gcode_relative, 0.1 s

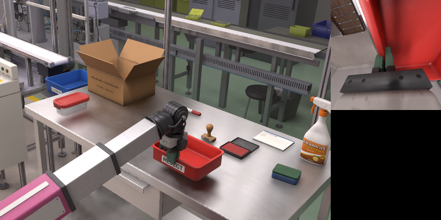R 747 -114 79, 0 0 -100, 100 -1 0, 4. Camera -242 -923 866, 69 59 -42, 67 -74 4

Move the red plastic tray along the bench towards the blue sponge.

G91 G1 X2.4 Y-22.2 Z0.3 A0.0 B0.0 C0.0 S0.0
